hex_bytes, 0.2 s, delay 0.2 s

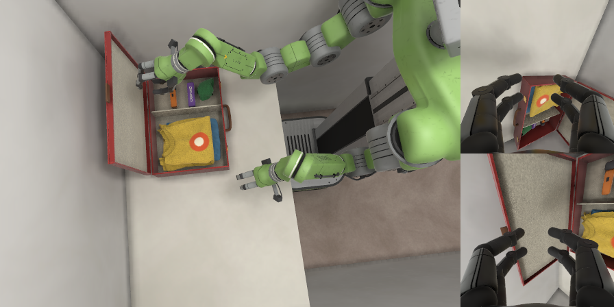R -259 861 391, -74 66 -9, 67 75 0, 37, tips 19 -28 146, 18 25 146, -18 26 146, -18 -26 146. L 61 1035 109, -50 87 -6, -83 -49 -27, 50, tips 19 33 147, 18 -33 147, -18 -33 146, -18 33 147. Base. Camera 1257, -1 98 19, 100 1 0

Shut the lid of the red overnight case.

7876888987F17FA7AFB6B80081A7F78007DA7F98007D87F98008317F8801803804800800800990800800800800800800800800800800800800800800800
